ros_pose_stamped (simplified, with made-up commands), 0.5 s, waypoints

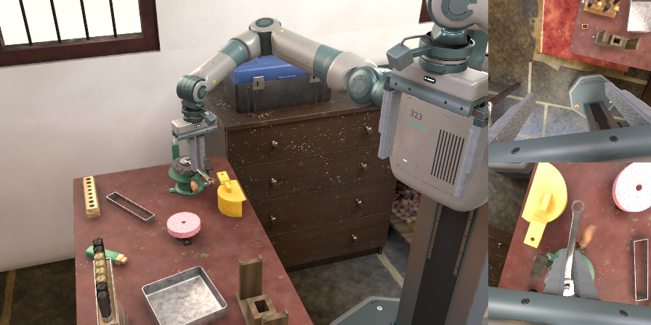R 415 -605 121, 0 0 -100, 99 -11 0, 13. L 501 202 546, 0 0 -100, 0 -100 0, 128. Base. Camera 1123 571 972, -51 -68 -52, -79 61 -1
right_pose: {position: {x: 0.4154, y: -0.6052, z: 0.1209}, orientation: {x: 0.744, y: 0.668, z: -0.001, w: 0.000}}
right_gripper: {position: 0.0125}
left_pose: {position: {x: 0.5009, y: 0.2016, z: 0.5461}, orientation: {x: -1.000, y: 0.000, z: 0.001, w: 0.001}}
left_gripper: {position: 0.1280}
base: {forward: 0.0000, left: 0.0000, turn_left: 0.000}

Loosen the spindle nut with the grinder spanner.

right_pose: {position: {x: 0.4162, y: -0.6137, z: 0.1211}, orientation: {x: 0.745, y: 0.668, z: -0.002, w: 0.001}}
right_gripper: {position: 0.0000}
left_pose: {position: {x: 0.5013, y: 0.2015, z: 0.5463}, orientation: {x: -1.000, y: 0.000, z: 0.001, w: 0.000}}
base: {forward: 0.0006, left: 0.0001, turn_left: 0.000}
